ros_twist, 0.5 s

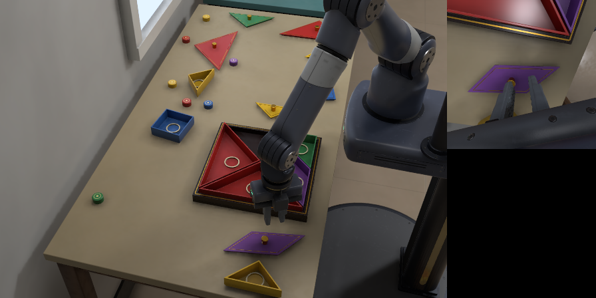R 296 404 81, -1 -1 -100, -87 -48 1, 24. Base. Camera 164 1215 1075, 22 -70 -68, -96 -28 -2

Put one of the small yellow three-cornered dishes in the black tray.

twist: {linear: {x: -0.014, y: 0.207, z: -0.018}, angular: {x: 0.00, y: -0.02, z: 0.53}}
gripper: {position: 0.024}
cmd_vel: {linear: {x: 0.000, y: 0.000}, angular: {z: 0.000}}
